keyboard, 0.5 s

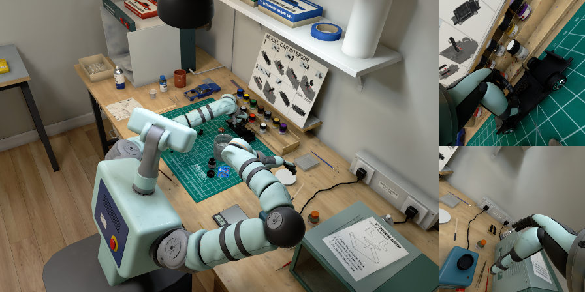R 214 826 804, 31 95 7, 92 -32 22, 81, tips 13 -10 103, 18 89 104, 3 90 105. L 136 1084 1388, -8 99 11, -83 -1 -56, 4, tips 15 -27 91, 16 -48 93, 5 -38 52. Base. Camera 1889, 2 66 75, 100 -3 0

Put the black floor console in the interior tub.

L> f6 x4
